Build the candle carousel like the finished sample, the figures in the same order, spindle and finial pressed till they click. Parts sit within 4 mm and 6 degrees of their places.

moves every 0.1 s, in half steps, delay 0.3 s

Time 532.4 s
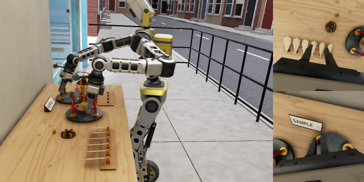C519 R387635616466591477444500583012e451570682 L454613500479598498494501600040e536562516

R498502499500498500512
R500500500
hold
hold
R500496500
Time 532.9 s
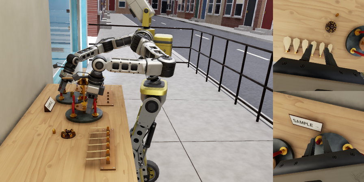C519 R387635616466591477443500582024e451570682 L454613500479598498494501600040e536562516

R507480504
R515458511
R524438517
R536430519501500498506
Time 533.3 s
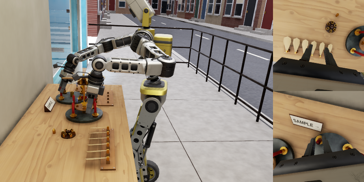C519 R387635616466591477443500582024e451570683 L453613500479598498494501600040e536562516

R565446514502500494500
R593472506505500491500
R611496502508500490500
R619510498508500488500
